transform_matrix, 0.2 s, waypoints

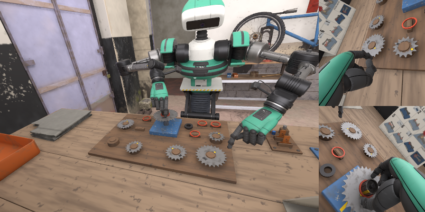R 485 -137 108, 2 2 -100, 94 33 2, 32, tips 15 14 125, 14 79 126, 6 44 74, -10 40 66, -22 39 60. L 596 185 62, 0 0 -100, -57 82 0, 0, tips 33 -78 94, 29 -110 121, 6 -40 64, -10 -38 59, -22 -37 54. Base. Camera 1054 43 421, -85 -31 -43, -29 95 -10
right matrix: -0.333 0.943 0.017 0.485 0.943 0.333 0.024 -0.137 0.017 0.024 -1.000 0.108; gripper: 0.032; thumb: 0.015 0.014 0.125; index: 0.014 0.079 0.126; middle: 0.006 0.044 0.074; ring: -0.010 0.040 0.066; little: -0.022 0.039 0.060
left matrix: -0.822 -0.569 0.001 0.596 -0.569 0.822 -0.003 0.185 0.001 -0.003 -1.000 0.062; gripper: 0.000; thumb: 0.033 -0.078 0.094; index: 0.029 -0.110 0.121; middle: 0.006 -0.040 0.064; ring: -0.010 -0.038 0.059; little: -0.022 -0.037 0.054
base: 0.000 0.000 0.000

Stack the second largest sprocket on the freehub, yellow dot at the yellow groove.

right matrix: -0.333 0.943 0.018 0.488 0.943 0.333 0.024 -0.134 0.017 0.025 -1.000 0.122; ring: -0.010 0.041 0.066; little: -0.021 0.039 0.060
left ring: -0.010 -0.037 0.059
